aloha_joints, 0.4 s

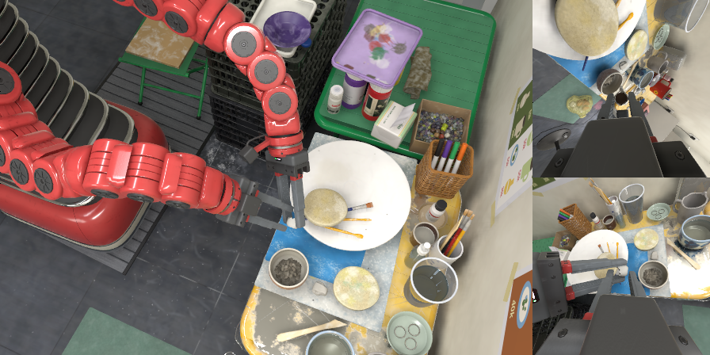R joints -21 13 25 19 53 -25 17, 770 -129 162, 64 27 -72, 0 -94 -34, 27. L joints -24 30 9 -6 50 -16 41, 788 -117 141, 36 -62 -70, 77 -22 60, 26. Torso joints 423. Camera 873 -437 993, -18 40 -90, 93 37 -2
[-0.411, 0.529, 0.164, -0.102, 0.876, -0.287, 0.711, 0.32, -0.365, 0.222, 0.432, 0.332, 0.918, -0.441, 0.302, 0.34, 0.423]

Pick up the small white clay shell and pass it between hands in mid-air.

[-0.411, 0.529, 0.163, -0.102, 0.876, -0.287, 0.712, 0.29, -0.416, 0.235, 0.411, 0.293, 0.857, -0.413, 0.238, 0.34, 0.423]
